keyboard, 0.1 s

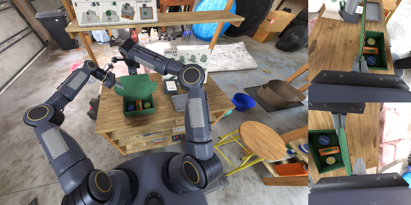R -136 422 582, -8 91 41, -17 -42 89, 0. L -225 505 538, 63 77 11, 18 0 -98, 2. Base. Head -12 52. Camera 1560, 0 79 62, 100 0 0

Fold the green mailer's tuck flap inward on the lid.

R> d2 r2 s11 L> x2
